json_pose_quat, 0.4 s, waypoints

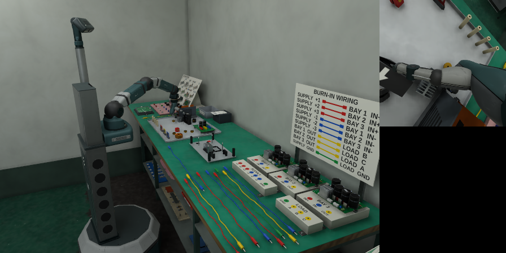R 659 320 829, 59 -10 -80, -79 12 -60, 20, tips 105 3 83, 20 42 116, 6 35 74. Base. Camera -324 -1685 1527, 45 83 -33, 88 -48 -3
{"arm": {"position": [0.659, 0.320, 0.829], "rotation": [0.203, -0.618, 0.720, -0.241], "gripper": 0.020, "thumb": [0.105, 0.003, 0.083], "index": [0.020, 0.042, 0.116], "middle": [0.006, 0.035, 0.074]}, "base": [0.000, 0.000, 0.000]}

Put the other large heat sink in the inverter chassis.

{"arm": {"position": [0.661, 0.320, 0.827], "rotation": [0.209, -0.619, 0.718, -0.241], "gripper": 0.022, "thumb": [0.104, 0.001, 0.083], "middle": [0.006, 0.034, 0.074]}}
